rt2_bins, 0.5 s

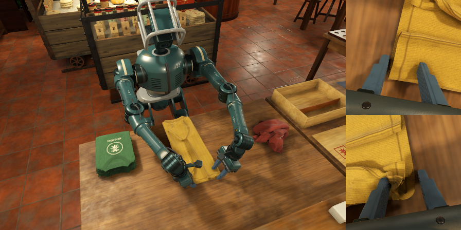R 642 -55 818, -4 44 -90, 100 -1 -5, 43. L 643 71 818, -3 -44 -90, -100 0 3, 42. Base. Camera 1102 -277 1691, -70 22 -68, 32 95 -2

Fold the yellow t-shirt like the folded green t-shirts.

0 128 128 126 128 128 128 155 127 128 126 128 128 128 157 128 128 128
